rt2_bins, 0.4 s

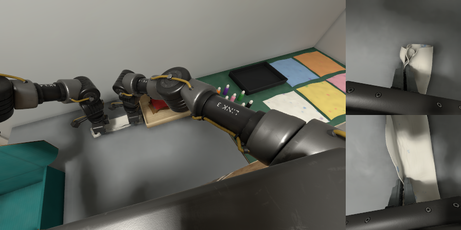R 567 95 16, -3 19 -98, 99 14 0, 6. L 550 248 16, -2 17 -99, 99 14 0, 3. Base. Head -14 55. Camera 119 -18 674, 56 -14 -82, -24 -97 0

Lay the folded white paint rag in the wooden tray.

0 129 129 133 128 126 126 244 129 128 133 128 128 128 247 128 128 128 128 128
